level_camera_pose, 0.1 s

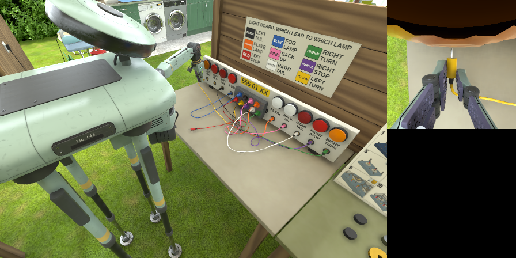R 48 667 1257, 21 97 15, 59 -1 -81, 13. Base. Camera 1559, -1 68 73, 100 1 0
R512667564521597515559499419013 B500500500

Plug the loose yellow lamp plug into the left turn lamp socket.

R513667565521597515559500419000
